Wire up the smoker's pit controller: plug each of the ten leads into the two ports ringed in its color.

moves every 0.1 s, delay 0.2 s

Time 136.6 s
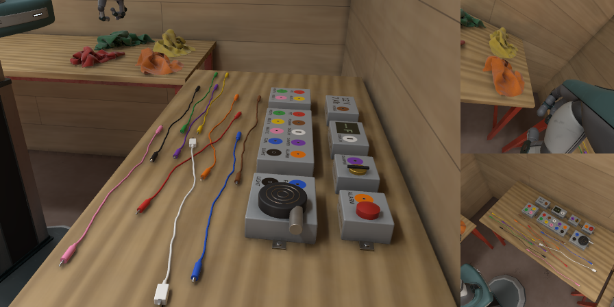C527 R394570633492599507570500571013t517527606i517567607m506544574e356439573

R500522500e500522500
R500522500e500522500
R500521500e500521499
R500521499e500521500
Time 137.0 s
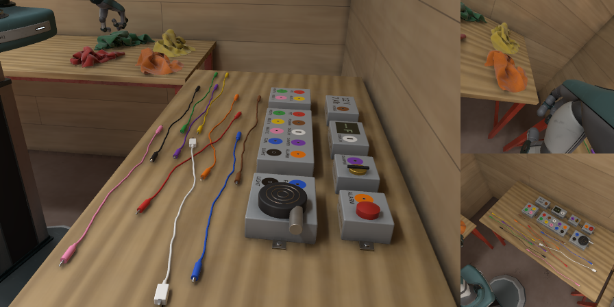C527 R394579633492599507570500571013t517527606i517567607m506544574e356448573

R500520500e500520499
R500520500e500521500
R500520500e499520499
R500518499e498520497
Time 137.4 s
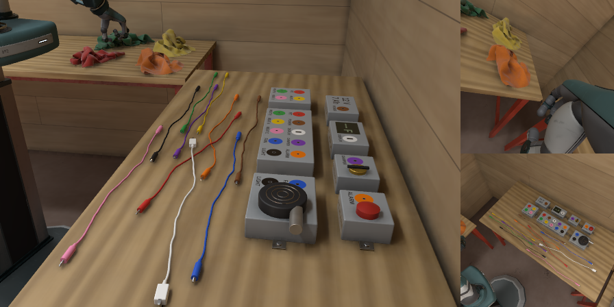C527 R394588633493599507570500571013t517527606i517567607m506544574e356457573

R500513500e496516495
R500508500e498510497
hold
hold
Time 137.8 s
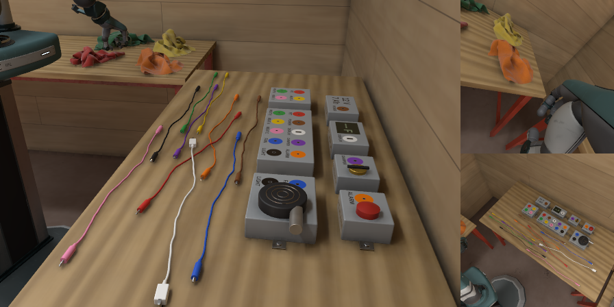C527 R394594633492599507570500571013t517527606i517567607m506544574e355465572

hold
B500500496
B500500489
B500500479
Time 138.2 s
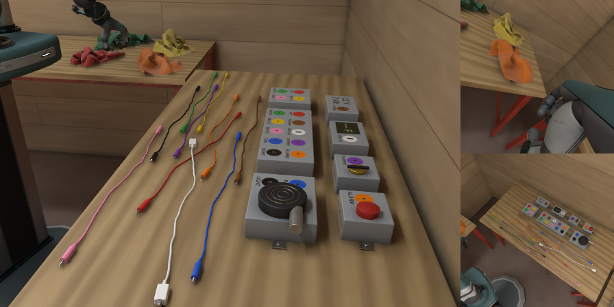C527 R394595633493599507570500571013t517527606i517567607m506544574e355466571

B500500469
R500501499 B500500459
B500500451
R500500499 B500500444
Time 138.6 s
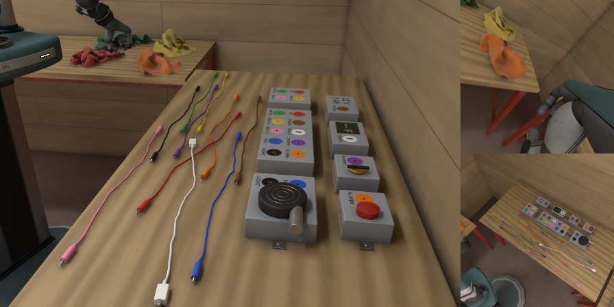C527 R400595628493599508575500566013t517527606i517567607m506544574e356466569

R500500499500500500500 B500500437
B500500431
R501500499 B500500426
B500500422
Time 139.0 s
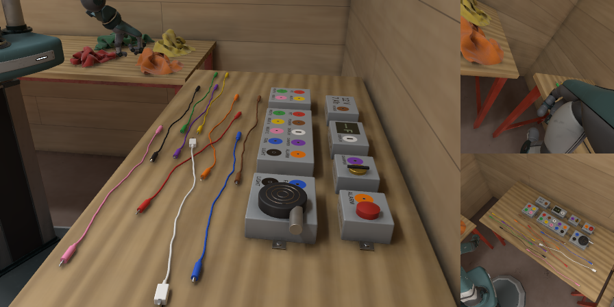C527 R413595612495599509585500552013t517527606i517567607m506544574e359466563

B500500419
B500500417
B500500416
B500500417
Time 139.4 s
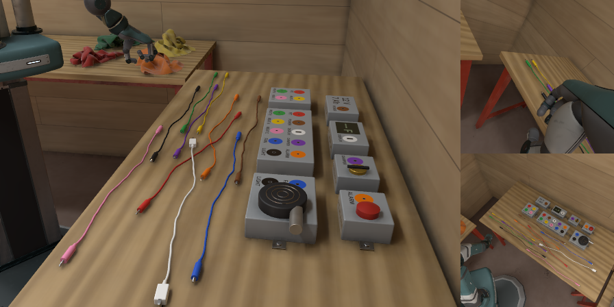C527 R426595588497599510595500531013t517527606i517567607m506544574e362466553

B500500419
B500500422
B500500425
B500500431
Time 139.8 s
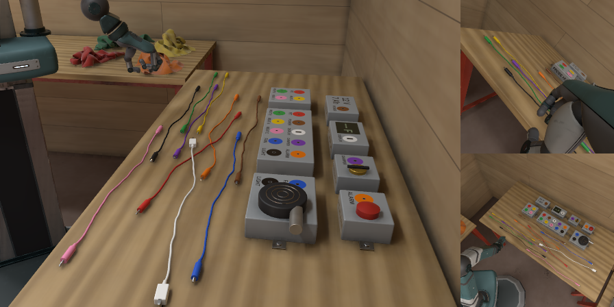C527 R433595561499599510600500508013t517527606i517567607m506544574e363466542

B500500437
B500500443
R500500500 B500500451
B500500460
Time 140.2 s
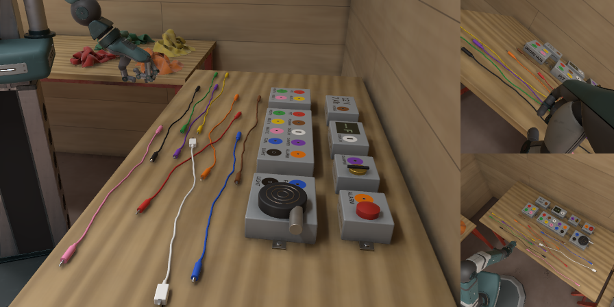C527 R434595537501599510599500488013t517527606i517567607m506544574e361466532

R500500501 B500500469
B500500478
B500500488
R500500501 B502500496
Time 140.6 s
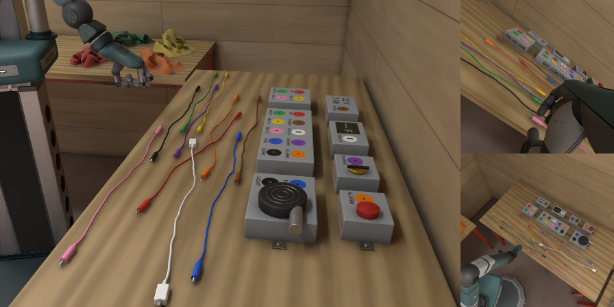C527 R432595525503599510597500477013t517527606i517567607m506544574e359466527

B510500502
B522500506
B534500509
B545501512
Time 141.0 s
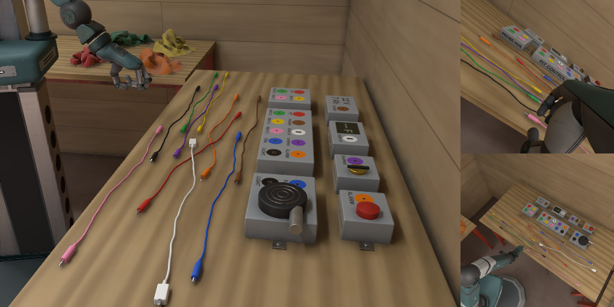C527 R432595522503599510597500476013t517527606i517567607m506544574e359466525

B553501514
B560501515
B564501514
B567501516
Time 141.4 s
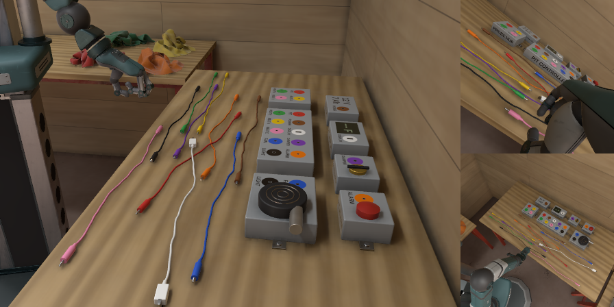C527 R436595506502599510598500479013t517527606i517567607m506544574e363466509

B566501515
B564501515
B558501514
B550501512
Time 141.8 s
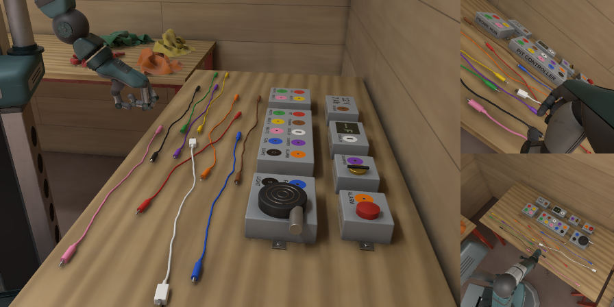C527 R443595484502599510599500484013t517527606i517567607m506544574e369466483

B541500510
B530500506
B519500505
hold
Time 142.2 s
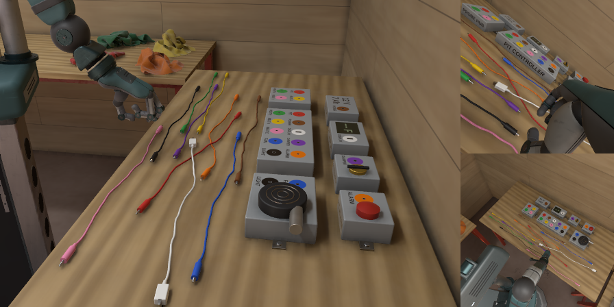C527 R448595468501599511599500487013t517527606i517567607m506544574e375466464

hold
hold
hold
hold
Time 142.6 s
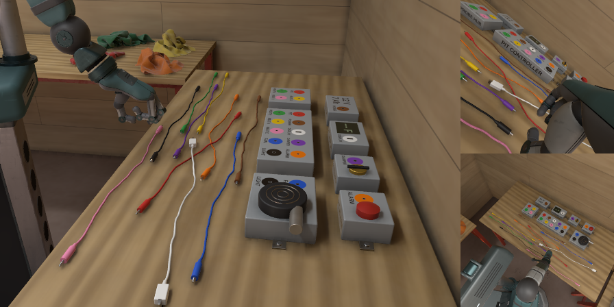C527 R449595466501599510599500488013t517527606i517567607m506544574e376466460

hold
R506505508500499500500i500499500
R515510516501497500500
R524516525501496500500
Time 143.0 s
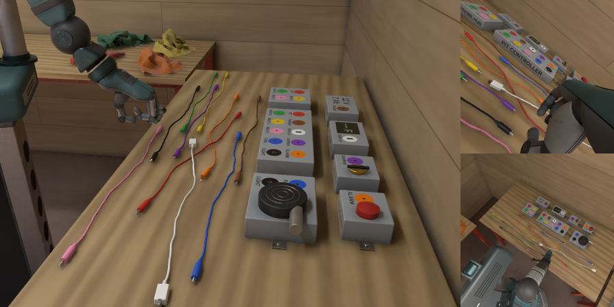C527 R449595466501599511599500488013t517527606i517567607m506544574e376466460

R529520531502495500500
R530521533502495499500
R528519532502496499500
R523516526501497499500
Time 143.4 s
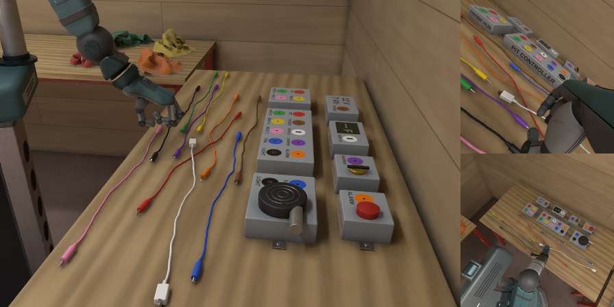C527 R460602477500599512600501494013t517527606i517566607m506544574e386472464

R516511519501497500500
R508505510
hold
R499500501
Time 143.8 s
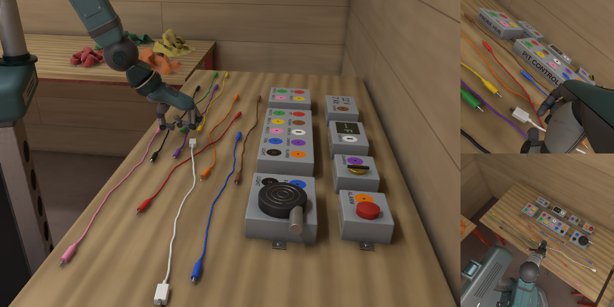C527 R468608487500599514600501499013t517527606i517566607m506544574e395480469

hold
R500500500
hold
hold
hold
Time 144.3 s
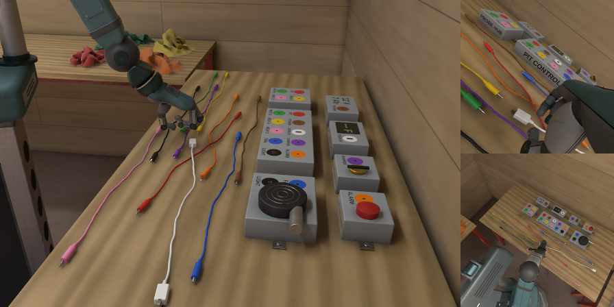C527 R468608487500599514600500499013t517527606i517566607m506544574e395481469

hold
R505504502t500501500
R510510504
R515517506500499500500
R516520507
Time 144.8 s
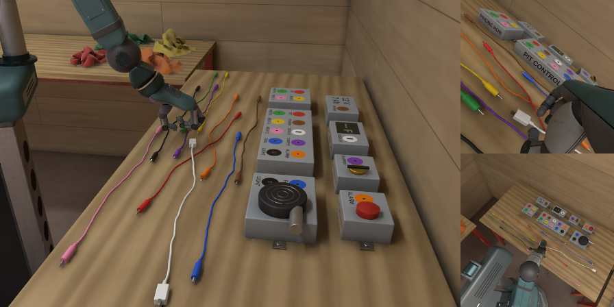C527 R470609488500599514600500499012t517528606i517566607m506544574e396481469

R511520505
R505518502
R502514500500500499500
R500509500t500504500i500496500
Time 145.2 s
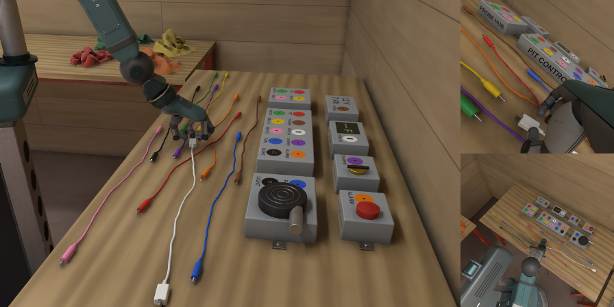C527 R475618490500599514600501500012t517528606i517566607m506544574e403489471

R500505500t500502499i500498499m500500499
Rt500503500i500497500m500499500
Rt500502499i500498499m500500499
Rt500502501i500498501m500500501
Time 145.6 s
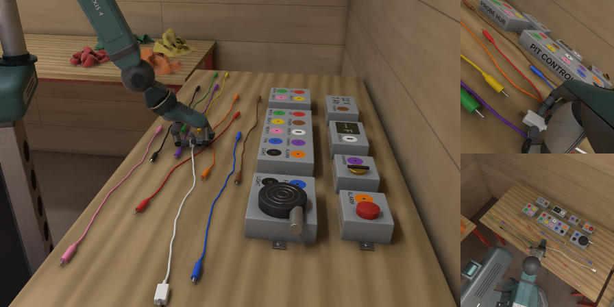C527 R475621490500599514600500500009t517530606i518564607m506544574e405492472

Rt500502499i500498499m500501500
Rt501505498i501494498m500500497
Rt501508496i501492496
Ri501492497m500500497
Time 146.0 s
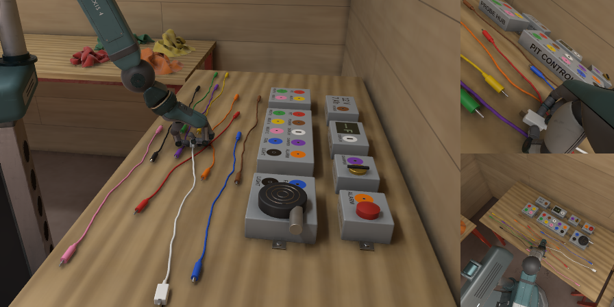C527 R475621490500599514600500500007t517531606i518563607m506543574e405492472

R500500500503504499500m500500497
R499500500507509497500t501507498m500500497
R499500499511513496500t501506498i501494497m500500497
R499501499514516496500t501504499i501495498m500500497
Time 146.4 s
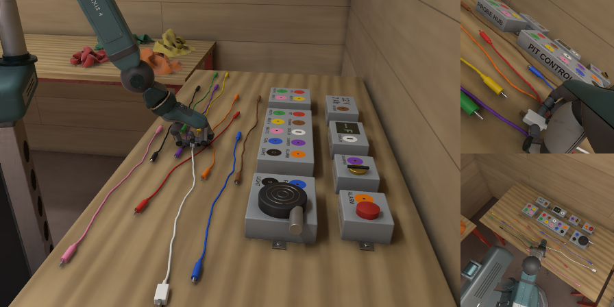C527 R476621490502599517600499496005t518532605i518562607m506543569e405492472

R499501499516517495500i501496499m500500497
R499501500518518495500t500502499i500497499
R499502500518517495500t500502500m500501499
R499502499517515495500t500501500i500498499m500501501
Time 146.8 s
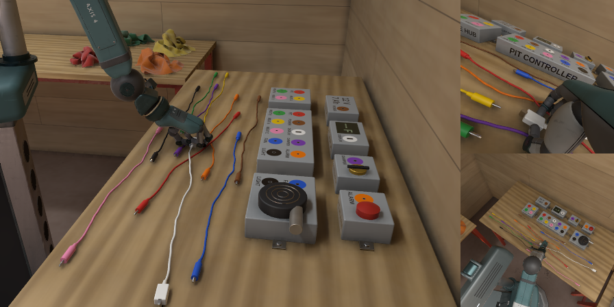C527 R476621491514592535596496473005t518532606i518562608m506543565e406493471

R500501499514512496500m500500503
R500501499512510497500t500502500i500497499m500500504
R500500499507506498500t501505499i501495498
R500498499t501508497i501492496m500500499
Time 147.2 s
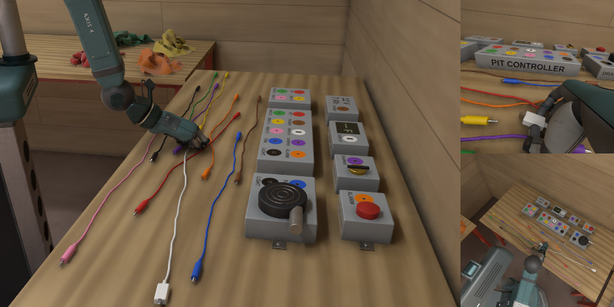C527 R476620492528581551588499453005t517532606i518562608m506544567e408496471

R500494500t501509496i502491496m500500497
R500489500
R499484500m500500497
R500481500
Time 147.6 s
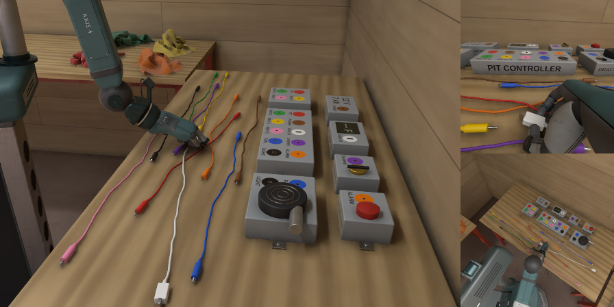C527 R476619492531579554587500450005t518533606i518561608m506544566e408496471

R500487500m500501498
R500495500
hold
hold
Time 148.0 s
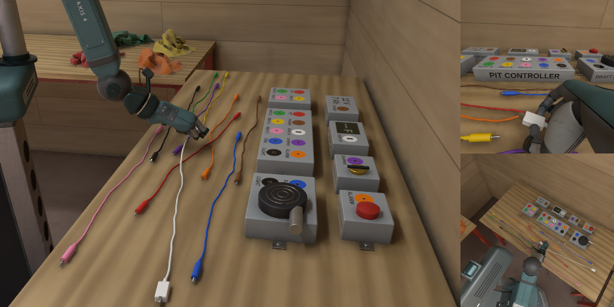C527 R476613491531579553587500450005t518533606i519561608m506545564e404491470

R501495505497496498500
R504491511493492497500
R506485518489488495500
R507481523486484494500
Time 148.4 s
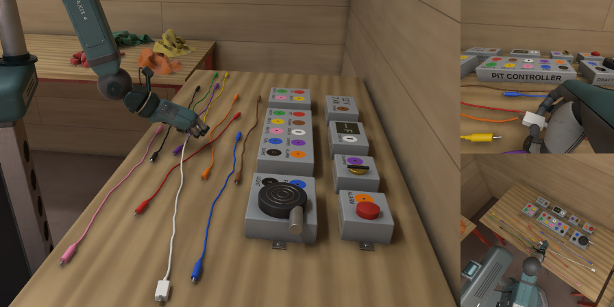C527 R476612493530580552588497454005t518533606i519561608m506545563e404490471

R509478528483481492500
R510476531482480491500
R509476531480479490500
R508477528479479489500
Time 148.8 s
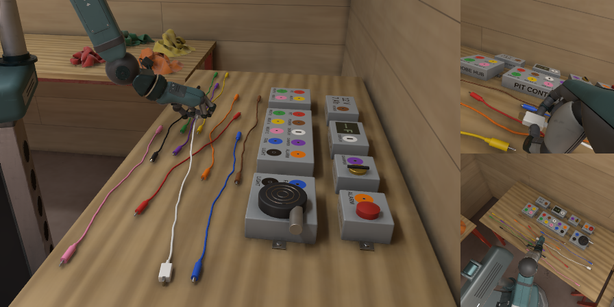C527 R480604502527587541596480478005t518533606i519561608m506545563e400487474

R506481523479480488500
R506484519479481488500
R505486518479482488500
R504487518479482487500
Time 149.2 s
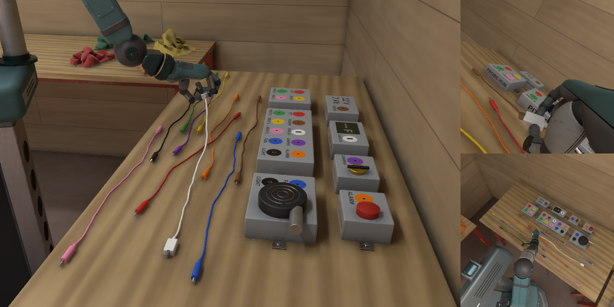C527 R483595512533592522592464515005t518533606i519561608m506545563e396483478

R502487518478482486500
R502487518478483486500
R501487519479483486500
R500488519479484486500
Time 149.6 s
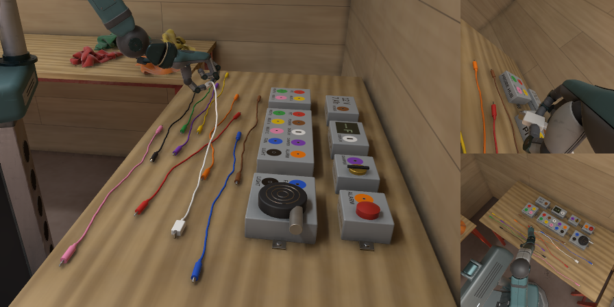C527 R486590518547588502575458550005t518533606i519561608m506545563e394482481

R500488519478484485500
R499489519478484484500
R498490519478485484500
R498491519479486484500
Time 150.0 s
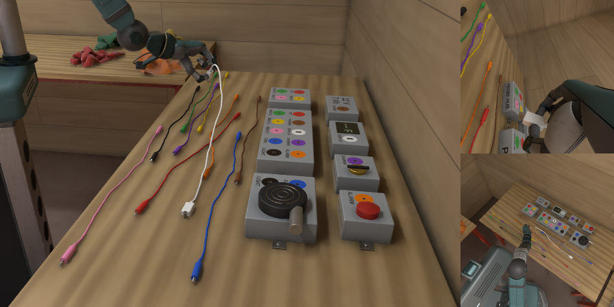C527 R487584526566574490552465578005t518533606i519561608m506545563e392482484

R497492517481488485500
R497493514484490487500
R498495510489493491500
R499498505
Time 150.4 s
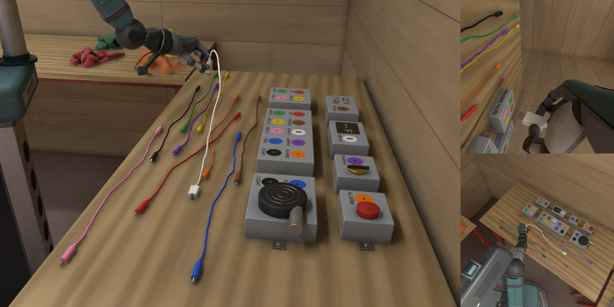C527 R486579533583553485529481594005t518533606i519561608m506545563e391482488

R499500502499499499500
R499500500
hold
hold
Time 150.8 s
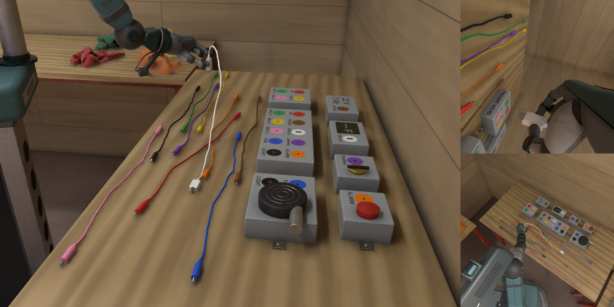C527 R486578535587547486523487596005t518533606i519561608m506545563e390482489

hold
B506500500
B517500500
B529500499
B540500499
